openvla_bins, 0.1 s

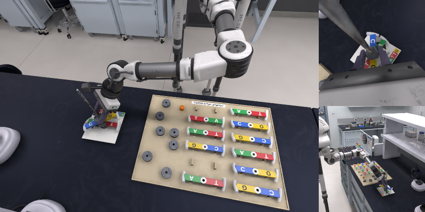R -245 44 676, -49 73 48, -57 -68 46, 37. Base. Camera 668, -6 -53 -84

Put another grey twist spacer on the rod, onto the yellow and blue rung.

128 129 131 128 128 128 64 128 128 128
